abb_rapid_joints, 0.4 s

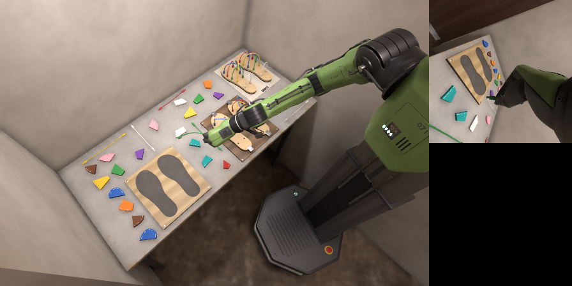R joints -16 31 113 -48 -14, 448 -365 209, 28 -58 -77, 92 39 3, 0, tips 14 39 125, 16 53 126, 6 44 67, -10 41 60. Torso joints 915. Base. Camera 638 126 1105, -20 -45 -87, -92 38 1
MoveAbsJ [-15.5,31.5,112.7,-48.1,-13.8], vmax, fine, tool0;
g_MoveTo 0.0;
Set_thumb [14.0,39.5,125.3];
Set_index [16.3,52.9,126.0];
Set_middle [6.4,44.0,67.2];
Set_ring [-9.9,41.1,59.8];
Set_torso [914.9];
Set_base [0.0,0.0,0.0];

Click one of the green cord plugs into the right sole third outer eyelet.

MoveAbsJ [-15.6,31.9,113.4,-48.7,-13.4], vmax, fine, tool0;
Set_thumb [15.5,47.5,122.3];
Set_index [17.9,43.4,123.0];
Set_middle [6.5,44.0,66.7];
Set_ring [-9.9,41.3,59.2];
Set_torso [898.3];
Set_base [-0.1,0.0,0.0];
